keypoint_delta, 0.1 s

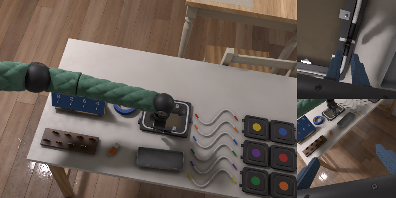R -246 1016 154, 53 66 53, 72 -2 -70, 110. L 144 1462 685, 0 100 1, -16 1 -99, 19. Camera 2358, 6 87 49, 100 -7 0

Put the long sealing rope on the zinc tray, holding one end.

R500500500500500500500500500 L501505500500501500499501500
